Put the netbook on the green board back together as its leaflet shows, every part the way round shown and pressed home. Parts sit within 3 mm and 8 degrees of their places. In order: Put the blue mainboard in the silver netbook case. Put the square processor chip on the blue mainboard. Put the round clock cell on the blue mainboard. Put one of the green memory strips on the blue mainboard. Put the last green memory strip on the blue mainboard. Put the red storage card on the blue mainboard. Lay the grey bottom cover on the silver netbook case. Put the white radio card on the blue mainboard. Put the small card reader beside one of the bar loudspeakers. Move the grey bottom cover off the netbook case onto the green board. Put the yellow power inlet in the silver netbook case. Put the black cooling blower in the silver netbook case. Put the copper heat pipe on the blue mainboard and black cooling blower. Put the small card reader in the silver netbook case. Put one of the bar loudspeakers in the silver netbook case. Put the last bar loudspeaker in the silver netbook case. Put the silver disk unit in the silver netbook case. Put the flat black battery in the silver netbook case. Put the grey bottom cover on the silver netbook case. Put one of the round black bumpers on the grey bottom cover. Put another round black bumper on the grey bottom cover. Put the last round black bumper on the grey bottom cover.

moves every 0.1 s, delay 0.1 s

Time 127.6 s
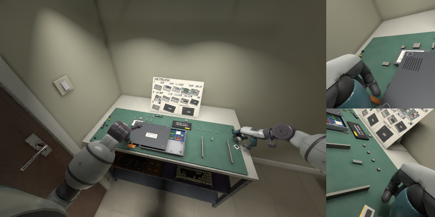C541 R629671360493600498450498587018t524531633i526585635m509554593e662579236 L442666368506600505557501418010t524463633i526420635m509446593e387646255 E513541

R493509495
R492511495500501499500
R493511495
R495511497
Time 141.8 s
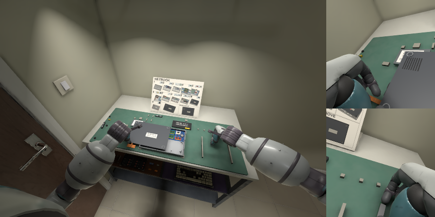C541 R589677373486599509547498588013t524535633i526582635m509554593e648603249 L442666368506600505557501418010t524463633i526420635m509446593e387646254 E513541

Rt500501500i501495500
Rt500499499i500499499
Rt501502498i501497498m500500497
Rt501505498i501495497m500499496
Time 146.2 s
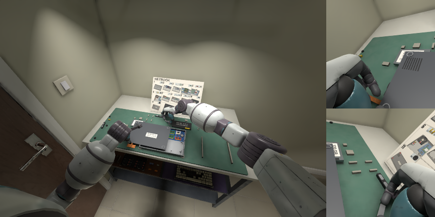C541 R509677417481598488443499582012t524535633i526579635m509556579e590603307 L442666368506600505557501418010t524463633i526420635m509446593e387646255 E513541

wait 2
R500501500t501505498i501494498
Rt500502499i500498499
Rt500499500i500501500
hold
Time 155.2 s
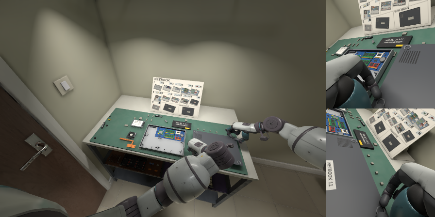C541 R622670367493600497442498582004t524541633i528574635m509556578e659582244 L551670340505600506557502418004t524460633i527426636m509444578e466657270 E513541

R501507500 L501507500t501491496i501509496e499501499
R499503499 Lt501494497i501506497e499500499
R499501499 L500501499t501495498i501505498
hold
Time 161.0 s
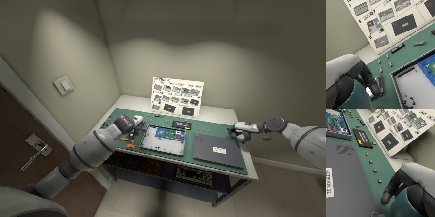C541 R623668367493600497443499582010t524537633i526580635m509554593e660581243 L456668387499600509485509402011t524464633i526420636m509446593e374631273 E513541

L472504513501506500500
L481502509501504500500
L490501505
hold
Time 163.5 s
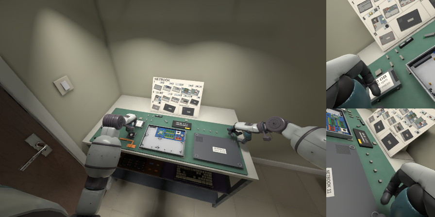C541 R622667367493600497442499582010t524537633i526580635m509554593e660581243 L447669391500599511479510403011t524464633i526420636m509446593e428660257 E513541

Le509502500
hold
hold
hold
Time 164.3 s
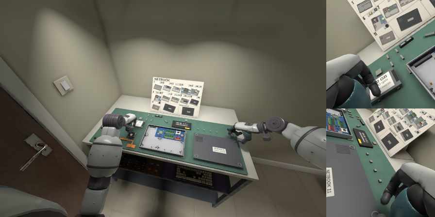C541 R622667367493600497442498582010t524537633i526580635m509554593e660581243 L445669393499599511478510403008t524462633i526422635m509446593e424659259 E513541

L470499514t500499500i500501500m499500500
L462497520t500499499i500502499
L456498523t500501501i500497501m500500502
L452499525t500501501i500498501
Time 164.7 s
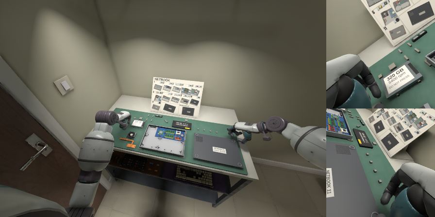C541 R622668367493600497442499582010t524537633i526580635m509554593e660581243 L431668400499599510478510403004t524460632i527425634m508446592e414656265 E513541

L450500525
L450500526501501500500
L450501525e479486520
L451502525e482485520
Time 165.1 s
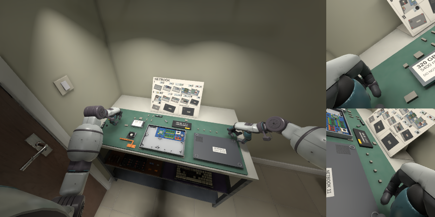C541 R623668367493600497442499582010t524537633i526580635m509554593e660581243 L411668410499599511477510403006t524461633i527423635m509446593e405649273 E513541

L453504524e483485520
L459502522501500500500e484485518
L466504516e487488515
L475502512e491491511
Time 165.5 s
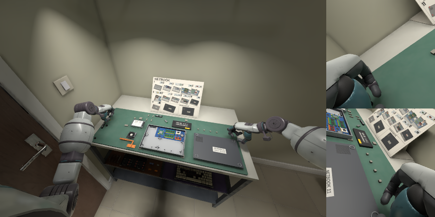C541 R622668367493600497442499582010t524537633i526580635m509554593e660581243 L394670419500599511477510403006t524461633i527423635m509446593e398643280 E513541

L483501509e494493508
L491501505e497496504
Le499499501
hold
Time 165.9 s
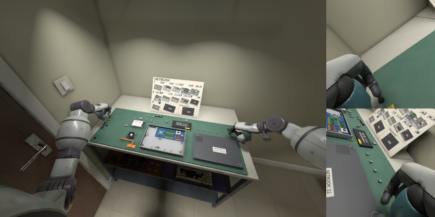C541 R623668367493600497442499582010t524537633i526580635m509554593e660581243 L389670422500599511477511403006t524461633i527423635m509446593e396641283 E513541

hold
hold
L502504499
L504508498500499500500
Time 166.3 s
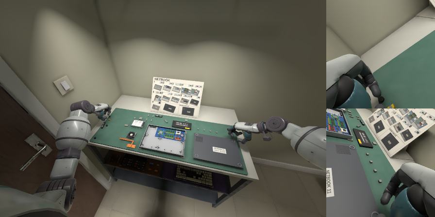C541 R623667367493600497442499582010t524537633i526580635m509554593e660581243 L389671422499599511477511403006t524461633i527423635m509446593e396642282 E513541

L505513498
L505513498500498500500
L503513499
L502511499
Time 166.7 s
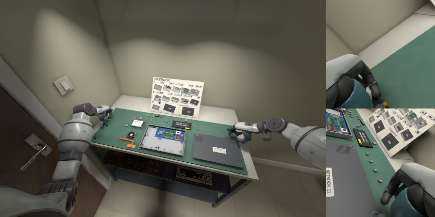C541 R622668367493600497442499582010t524537633i526580635m509554593e660581243 L391676421499599511479511403006t524461633i527423635m509446593e399644281 E513541

L501508500
L500505500
L500502500
hold
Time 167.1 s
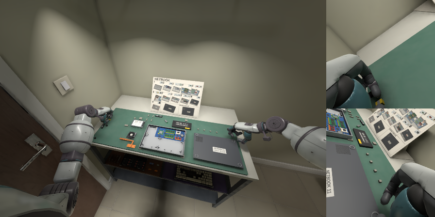C541 R622667367493600497442499582010t524537633i526580635m509554593e660581243 L391678421499599511479511403006t524461633i527423635m509446593e399644280 E513541

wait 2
Lt500496500i500503500
Lt500494500i500505500
hold
Lt500497500i501505500
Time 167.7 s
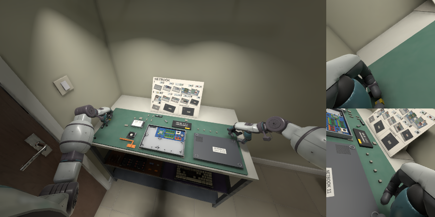C541 R622668367493600497442499582010t524537633i526580635m509554593e660581243 L391678421499599511479511403000t524457633i527426635m509446593e399644280 E513541

Lt500497500i501505500
Lt500497500i501505500
Lt500501500i500501500
Lt500499498i500502498m500500499
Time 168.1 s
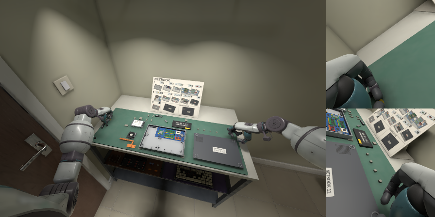C541 R622667367493600497442499582010t524537633i526580635m509554593e660581243 L391678421499599511479511403000t524455634i528430636m509446593e399644280 E513541

Lt500498498i500503498m500501496
hold
Lt501496498i501504498m500500496
Lm500500496
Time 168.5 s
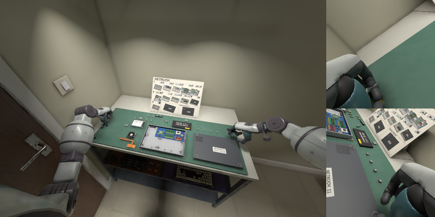C541 R622668367493600497442499582010t524537633i526580635m509554593e660581243 L391678421499599511479511403000t524455633i527431635m509446589e399644280 E513541

Lm500500496
Lm500500496
hold
Lm500500496
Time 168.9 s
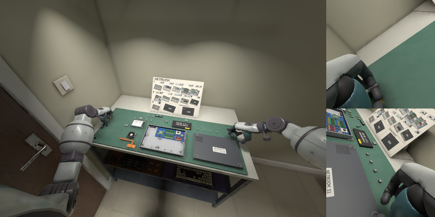C541 R622667367493600497442499582010t524537633i526580635m509554593e660581243 L391678421499599511479511403000t524455633i528431635m509446584e399644280 E513541

L500496500
L500491500m500499497
L503482499
L508476496
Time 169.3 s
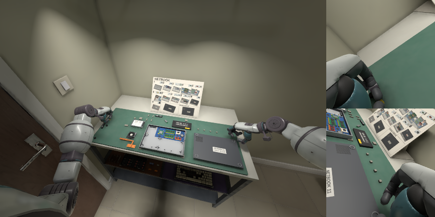C541 R622667367493600497442499582010t524537633i526580635m509554593e660581243 L391676421499599511479511403000t524455633i528431635m509445580e398644280 E513541

L521474490500499500500m500499498e506505495
L535477483e513511490
L548482477499499500500e519515485
L553486474499499500500e521516483
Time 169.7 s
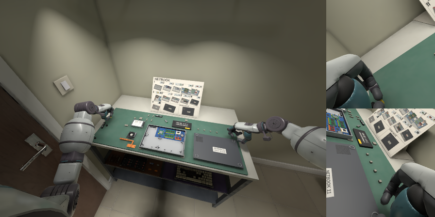C541 R623668367493600497442499582010t524537633i526580635m509554593e660581243 L401666416499599512480511403000t524455633i528431635m509444578e403647276 E513541

L556489474e525516482
L557494473499499500500
L558496473500498499500
L558499472
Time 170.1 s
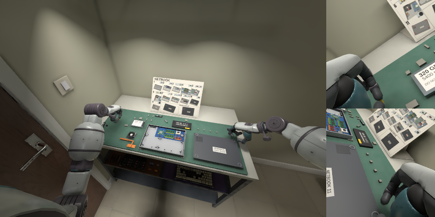C541 R623668367493600497442499582010t524537633i526580635m509554593e660581243 L424662405499599511482511402000t524455633i528431635m509444578e413654269 E513541

L558501472499499499500
L558502473499499500500
L558503473e525510482
L557506473499499500500e512507482
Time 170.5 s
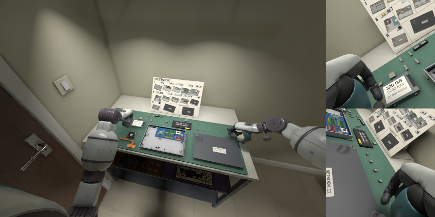C541 R623668367493600497442499582010t524537633i526580635m509554593e660581243 L447662394499599512484511402000t524455633i528431635m509444578e424659260 E513541

L553508475e499503485
L548512477500499499500e496502487
L536517483e501503486
L523521489
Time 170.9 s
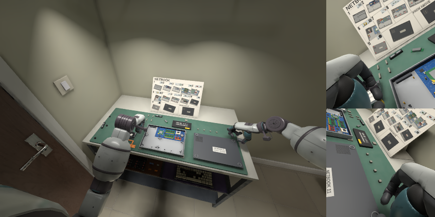C541 R623668367493600497442499582010t524537633i526580635m509554593e660581243 L468666383499599511485511402000t524455633i528431635m509444578e425660254 E513541

L511519495
L504515498
L500509500
hold
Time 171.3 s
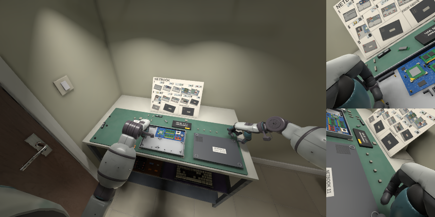C541 R622668367493600497442499582010t524537633i526580635m509554593e660581243 L472673381500599511485511402000t524455633i528431635m509444578e426661251 E513541

hold
hold
L499501500
L499503501500499500500
L499505501
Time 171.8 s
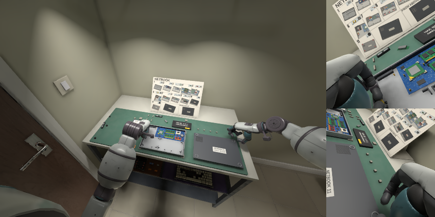C541 R622668367493600497442499582010t524537633i526580635m509554593e660581243 L472674381500599511485511402000t524455633i528431635m509444578e426661251 E513541

L500505501
L500505500
L500504500
L500504500
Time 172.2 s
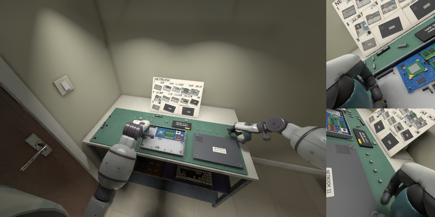C541 R622668367493600497442499582010t524537633i526580635m509554593e660581243 L472675382500599511486511402000t524455633i528431635m509444578e427661250 E513541

L500504500
hold
L499503500
hold
hold
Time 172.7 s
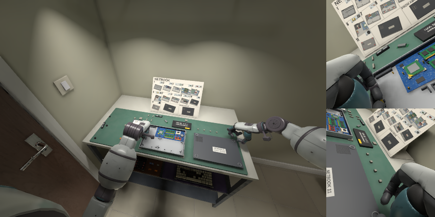C541 R622668367493600497442499582010t524537633i526580635m509554593e660581243 L472676382500599511486511402000t525455632i528431635m509444578e427661250 E513541

L499503500
hold
L499504500
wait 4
L499505500
hold
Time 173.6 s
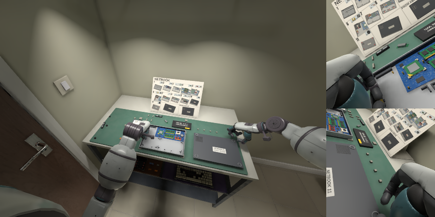C541 R622668367493600497442499582010t524537633i526580635m509554593e660581243 L472676382500599511486511402000t525455632i528430635m509444578e427661250 E513541

hold
hold
L500503501500498500500
L500503501500496500500
L500502502500495501500
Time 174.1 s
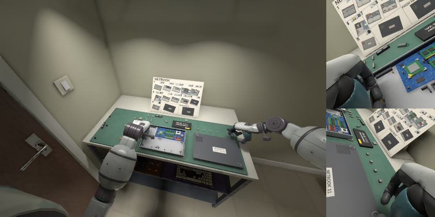C541 R622668367493600497442499582010t524537633i526580635m509554593e660581243 L472676382500599512489511401000t525455632i528431635m509444578e428662250 E513541

L499502502500495501500
L498502501500496500500
L497502500500496500500
L498502499
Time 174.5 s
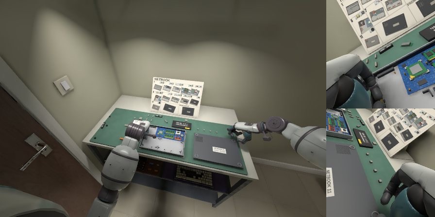C541 R622667367493600497442498582010t524537633i526580635m509554593e660581243 L472676382499599512494512401000t525455632i528431635m509444578e431662249 E513541

L498502498499497500500
L499502498
L500503499500500500500
L501503499
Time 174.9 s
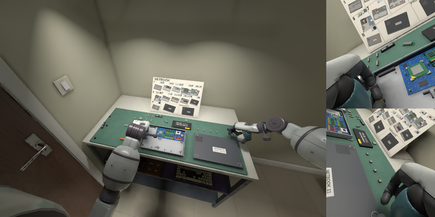C541 R622668367493600497442499582010t524537633i526580635m509554593e660581243 L472676381499599511497511401000t525455632i528430635m509444578e432662249 E513541

L501502500500502500500
L501502501499504500500
L500502502499505500500t501497500i501505497
L500502501500505500500
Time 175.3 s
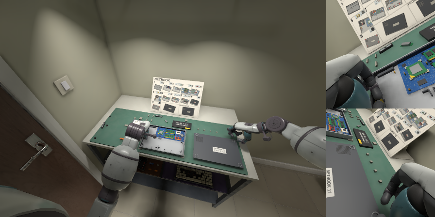C541 R622667367493600497442499582010t524537633i526580635m509554593e660581243 L472676382499599511492511401000t525455632i528430635m509444578e430662250 E513541

L499502500500505500500
L499502499500504500500
hold
L500502500500501500500
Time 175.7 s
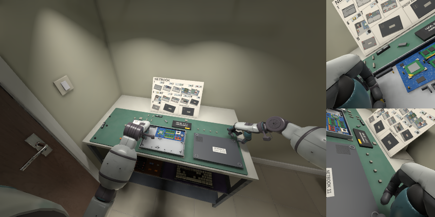C541 R623667367493600497442499582010t524537633i526580635m509554593e660581243 L472676382499599511487511401000t525455633i528431635m509444578e427661250 E513541

hold
hold
L500503500
L500504500
hold
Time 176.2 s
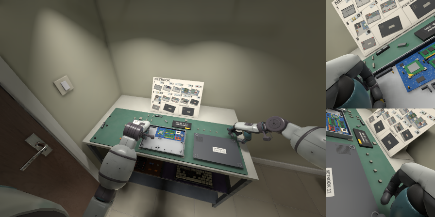C541 R623667367493600497442499582010t524537633i526580635m509554593e660581243 L472676382500599511487511402000t525455633i528431635m509444578e427661250 E513541

L500504500
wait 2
L500505500
hold
L500504500
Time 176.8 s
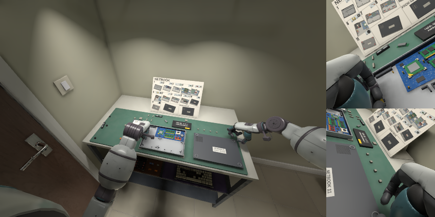C541 R622668367493600497442499582010t524537633i526580635m509554593e660581243 L472676382500599511487511402000t525455633i528430635m509444578e427661250 E513541

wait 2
L500504500500501500500
L500503499500503500500
L500502498500505500500
L499502499500506500500
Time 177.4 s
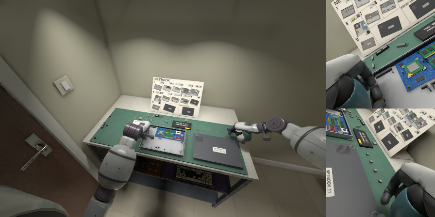C541 R622668367493600497442499582010t524537633i526580635m509554593e660581243 L472676381500599511484511402000t525454633i528430635m509444578e425661250 E513541

L499502500500505500500
L499502501500504500500
L499502502500503500500
L500502502
